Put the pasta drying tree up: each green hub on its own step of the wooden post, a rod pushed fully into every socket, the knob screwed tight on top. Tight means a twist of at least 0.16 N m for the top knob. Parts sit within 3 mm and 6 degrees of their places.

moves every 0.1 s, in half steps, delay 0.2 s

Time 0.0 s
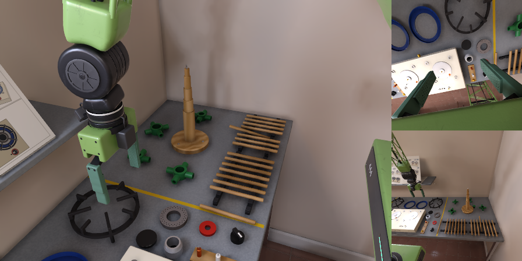C533 R458604367500600500537500593104e500433360

hold
B500501497
B500505488
B500510476
B500515465
B499519455
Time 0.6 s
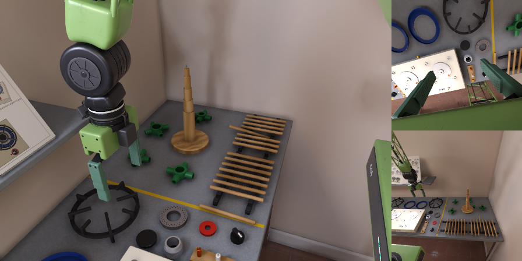C533 R459604371500600500540500591104e500433363

B498522446
B498526438
B496529432
B493530427
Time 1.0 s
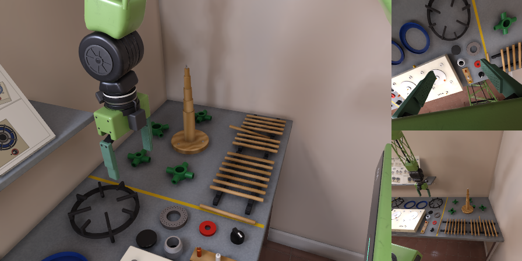C533 R463604388500600500555500584104e502433374

B492531425
B491531425
B489530426
B487527429
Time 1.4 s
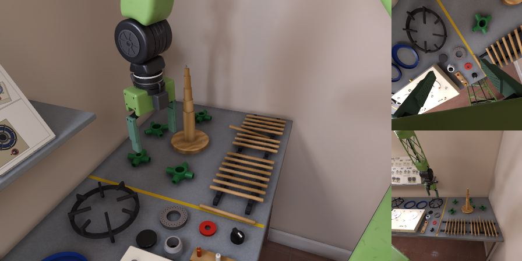C533 R476604409500600500572500569104e511433386

B486524434
B488521441
B489518449
B489514458
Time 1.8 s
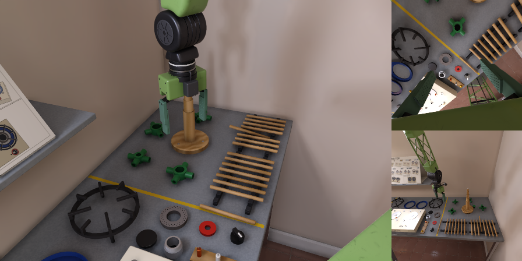C533 R494604424500600500585500553104e523433394

B492510469
B495506481
B498502492
hold
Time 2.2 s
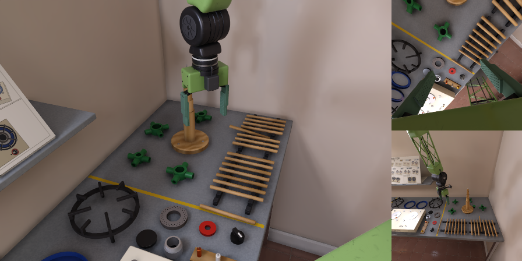C533 R504604430500600500590500544104e531433397

hold
hold
hold
R488514521503500502460
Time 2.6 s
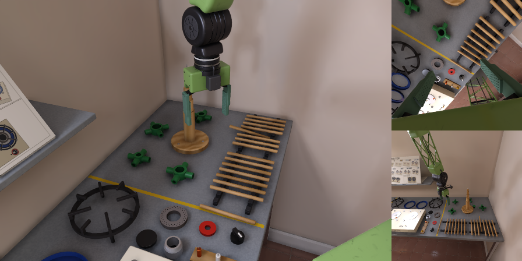C533 R505604430500600500590500543104e531433397

R474530543506500502460
R456548565509500504460
R443556577513500506460
R434560586513500506460
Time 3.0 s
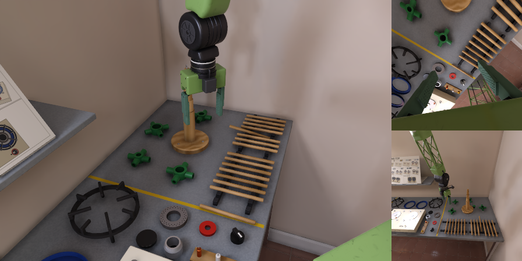C533 R499610438498600504590500543078e527439403

R428562587513500506472
R427562585513500506500
R430562585513498506500
R433562590513498506500
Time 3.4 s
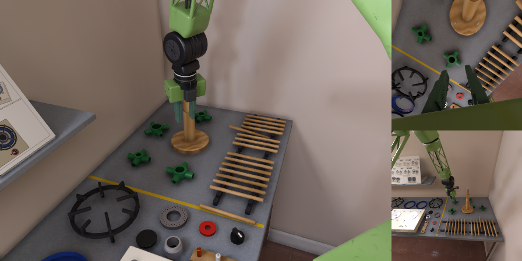C533 R484624457494599513590500543036e517455413

R437564592513500506500
R443564594513500506500
R449566596511500505500
R456566599511500505500
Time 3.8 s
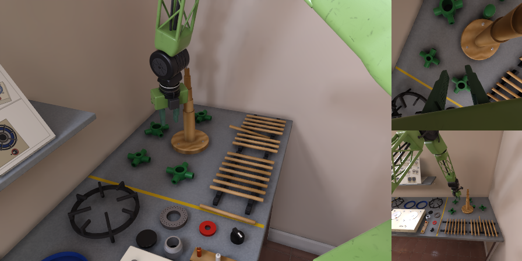C533 R470638477490597521590500544036e509473424

R461566600513500506500
R469558588513500506500
R478550573509500504500
R486538547505500503500
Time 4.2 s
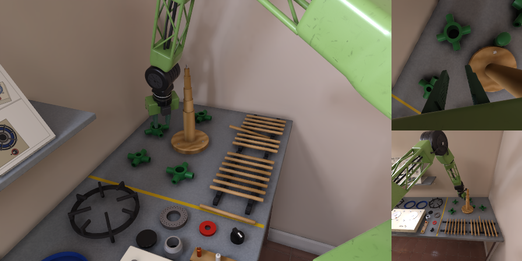C533 R461653497486595528590500544036e505492434

R491528526503500502500
R496512512
hold
hold
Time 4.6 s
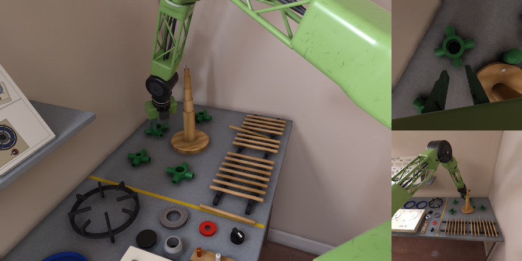C533 R459659504485594530590500544036e504500438

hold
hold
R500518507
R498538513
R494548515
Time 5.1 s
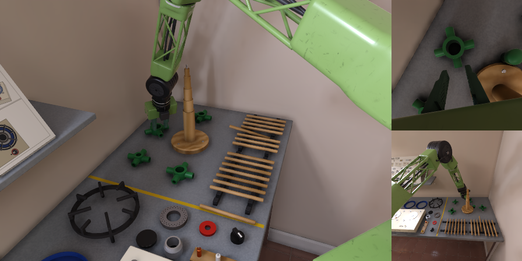C533 R459659504485594531590500544036e504502438

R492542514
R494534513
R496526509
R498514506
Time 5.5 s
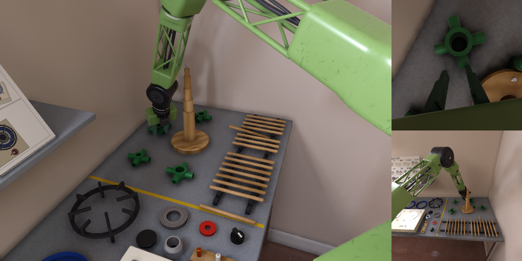C533 R458669507485594530590500544036e502511441

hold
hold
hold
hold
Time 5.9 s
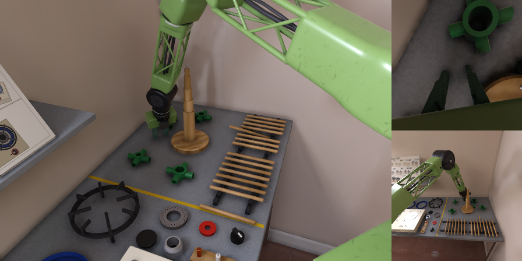C533 R458672508485594531590500544036e502513442

R503480492
R505460486
R497452493502496501500
R490462507500494500500
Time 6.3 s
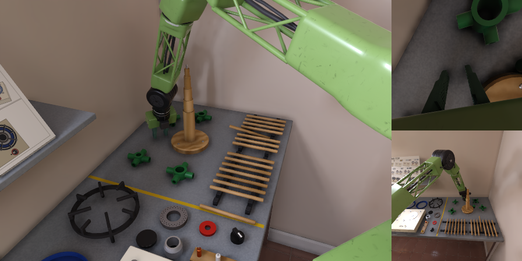C533 R458669507485594531590500544036e503508441

R484470518500490500500
R484470523500486500500
R484470526500486500500
R484472526500486500500
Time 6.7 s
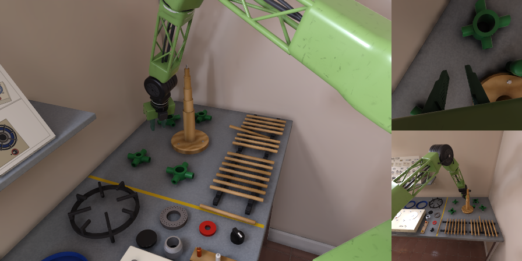C533 R456660509483594530587500550036e505504440

R487472528500482500500
R494472533500478500500
R500472534500476500500
R501474533500474500500
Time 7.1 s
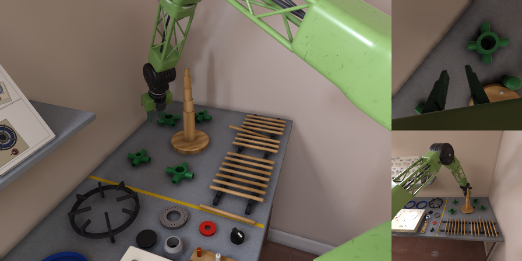C533 R452654516479594527580500560036e507503441

R503476534500472500500
R513478536500468500500
R523482536500464500500
R528484537500462500500
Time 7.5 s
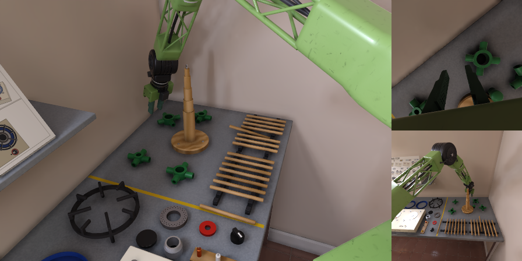C533 R453648523474594522566500576036e513503445

R535490537500456500500
R544494539499450502500
R552500537499446502500
R558508536502440501500
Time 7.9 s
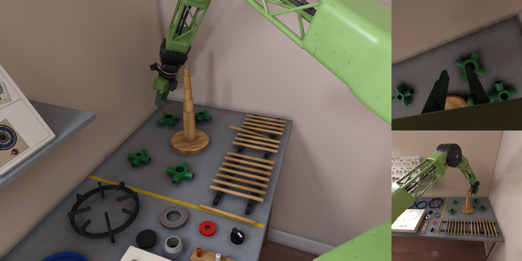C533 R460645531469594513538500592036e522506452

R558516532502436501500
R556526528500436500500
R542536520500438500500
R526542511500442500500
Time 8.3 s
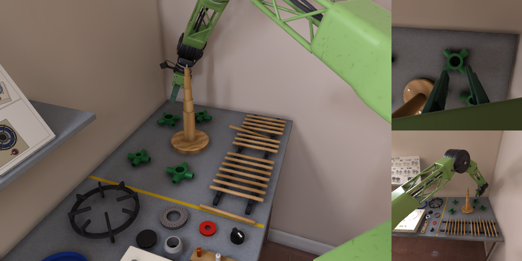C533 R473648539466594498492500600036e533516461

R509542504500460500500
R496540499500482500500
R492528497500494500500
hold
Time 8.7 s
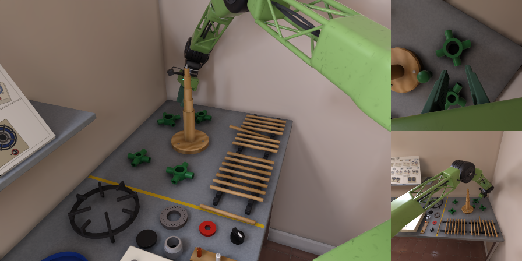C533 R477657541469594485457500590036e534530465

hold
R500500500500500500500
hold
hold
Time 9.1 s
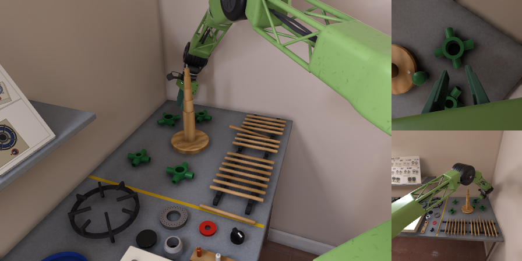C533 R477659541469594485456500590036e533531465

hold
R494518498
R489538495
R485548494
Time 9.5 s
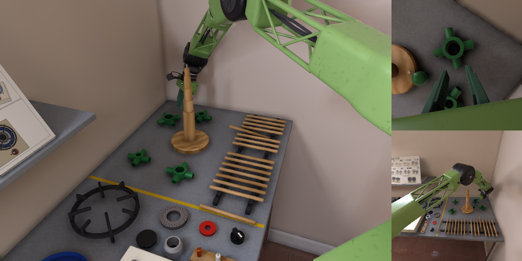C533 R477659541469594485456500590036e533532466

R485542494
R489538495
R492530497
R497514498
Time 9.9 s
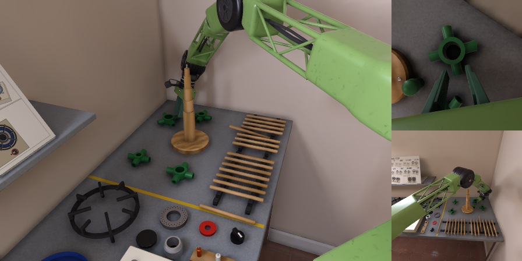C533 R473669540469594484456500590036e530540466

hold
hold
R500500500500500500464
hold
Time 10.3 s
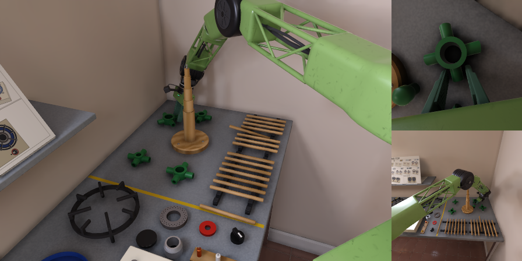C533 R473672539469594485456500590036e530542466

hold
hold
hold
hold
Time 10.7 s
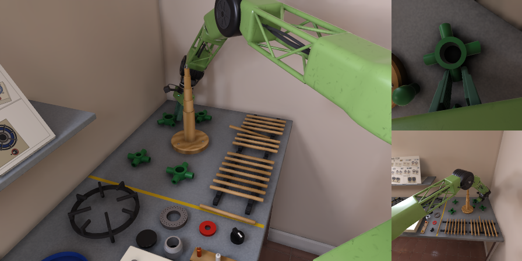C533 R473672539469594485456500590021e530542466

R500496500
R500472500
R501440498500498500500
R508408489500490500500
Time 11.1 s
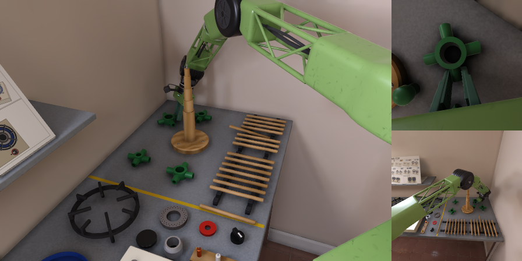C533 R473671539469594485456500590021e530539466

R513388478500480500500
R519376470499476502500
R522374466497476500500
R523374465497478500500
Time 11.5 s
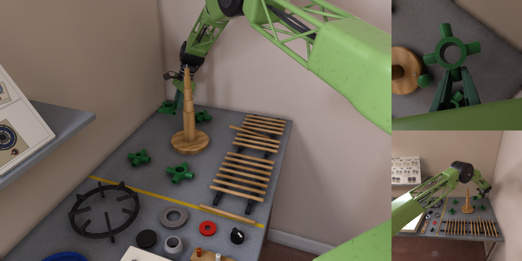C533 R475650536470594482447499585021e532519462

R523376465497482500500
R524374463496484502500
R522374462496484502500
R523376457496484502500
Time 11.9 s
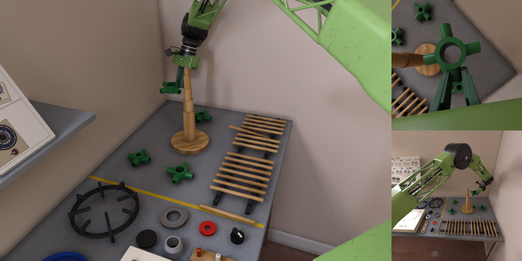C533 R480622528472593477435499576021e537495454

R525380451496482502500
R528388444496474502500
R530402433496466502500
R530442430496460502500
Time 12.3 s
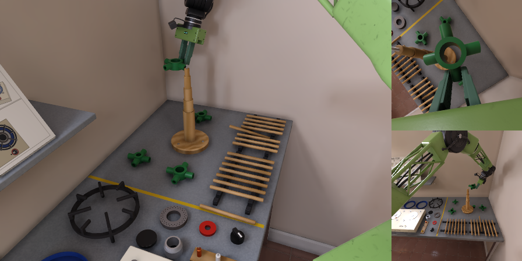C533 R486595518474592472425499566021e542474445

R526484435496456499500
R516518460496468499500
R507530480497482500500
R505522493
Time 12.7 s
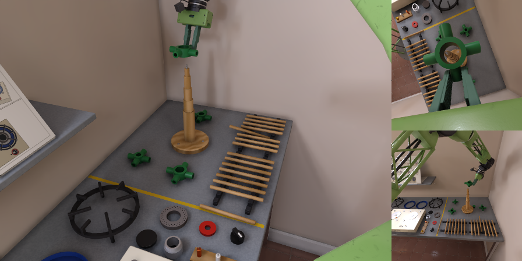C533 R492586504483592464409500542021e543466439

hold
hold
hold
hold
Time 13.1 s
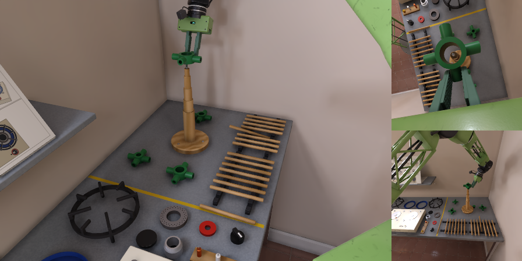C533 R492589503484591462407500537021e542467440

R500518500
R500536500
R499552502
R500556500
R500560500
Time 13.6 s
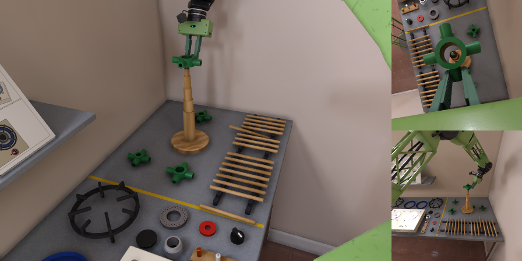C533 R492595503484591462407500537021e541471442

R500562500
R500562500
R500560500
R500554500
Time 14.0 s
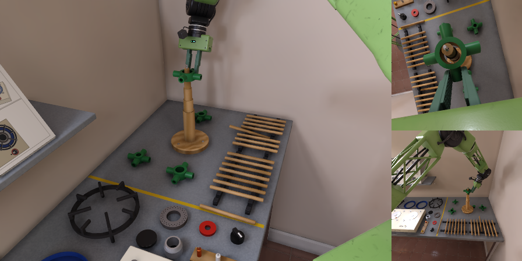C533 R492608503484591462407500537021e539479446

R501550498
R500538500
R500526500
R500514500
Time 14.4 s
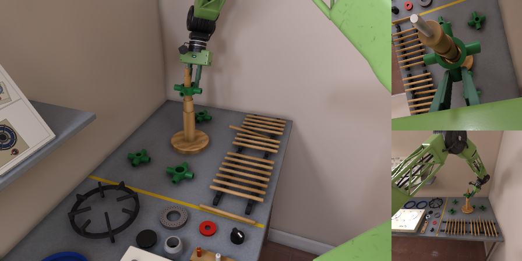C533 R492620503484591462407500537021e537485449

hold
hold
hold
hold
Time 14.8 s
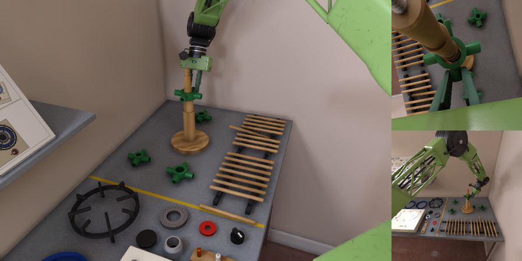C533 R492623503484591462407500537021e537486450

R500500500
R500504500500498500500
R500508500
R498510499501500498500
R500510497502500497500
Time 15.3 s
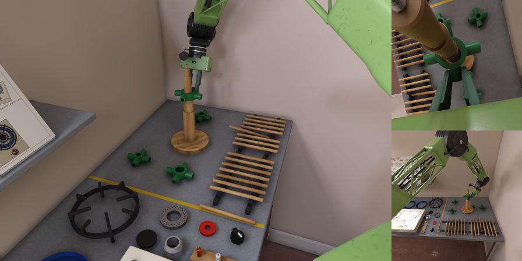C533 R492624503485591462407500536021e537487450

R500510500507500497500
R500508500507500497500
R500506500507500497500
R500510500506500499500
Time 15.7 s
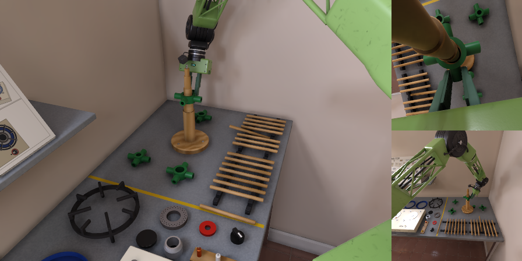C533 R492626503486593465407500537021e536487450

R500510500503500500500
R500510500501500498500
R499512502
R500510500
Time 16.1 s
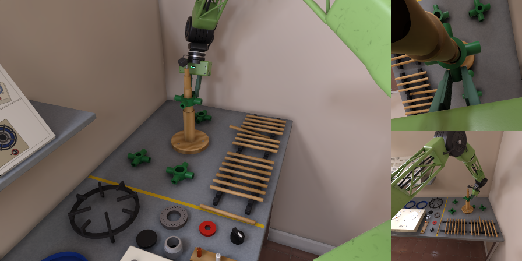C533 R492628503488594468407500537021e535487449

R500510500
R500510500
R500512500
R500510500
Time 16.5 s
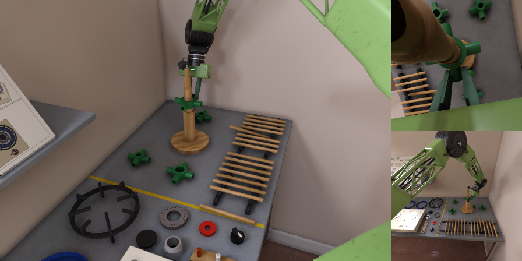C533 R492631503488594468407500537021e535489450

R500510500
R500512500
R500512500
R500512500
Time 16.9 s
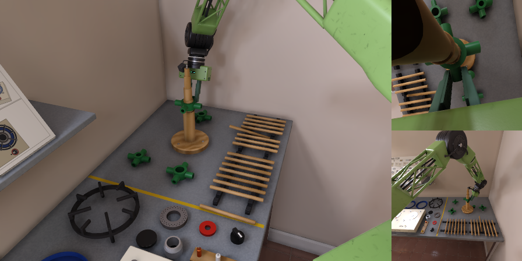C533 R492633503488594468407500537021e534490451

hold
R500502500
hold
hold
R500502500500500500515
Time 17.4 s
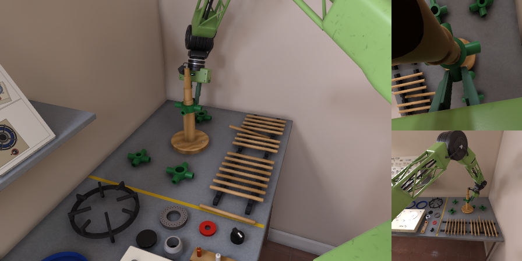C533 R492635503488594468407500537021e534491451

hold
hold
hold
R500494500
